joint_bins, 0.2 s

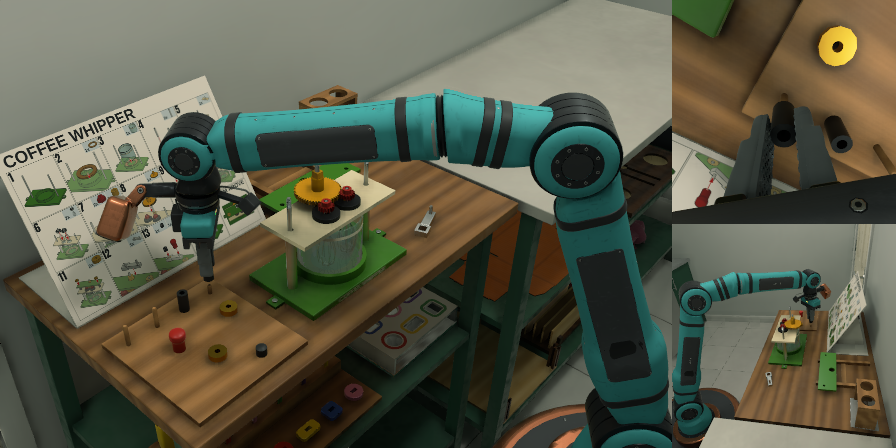R joints -47 15 84 0 81 -9, 574 549 73, 0 0 -100, -83 56 0, 17. Base. Camera -349 951 847, 66 -48 -58, -58 -81 0

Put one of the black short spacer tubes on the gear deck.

129 123 121 128 140 127 21 128 128 128
